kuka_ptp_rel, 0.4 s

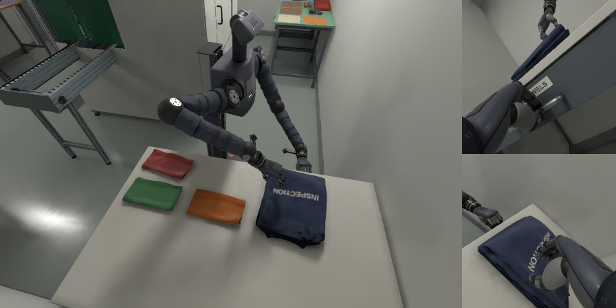R joints 34 119 -57 129 96 -19 2, 377 -421 952, 8 3 -100, 96 26 9, 36, tips 15 22 124, 21 72 125, 4 72 125, -12 72 122, -28 75 109. L joints 31 -4 -53 41 -33 45 50, 509 -196 718, 21 -80 -56, -13 54 -83, 0, tips 15 -39 124, 19 -50 123, 6 -48 125, -13 -54 122, -28 -54 109. Torso joints 660. Base. Camera 431 -1014 1767, -26 61 -75, 92 38 -1

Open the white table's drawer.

R: PTP_REL {A1 0.15, A2 0.01, A3 -0.14, A4 -0.08, A5 0.37, A6 -0.04, A7 -0.42}
R: GRIP(35.3)
L: PTP_REL {A1 -0.41, A2 5.28, A3 -4.04, A4 5.70, A5 5.01, A6 -1.50, A7 -0.41}
L: GRIP(0.1)
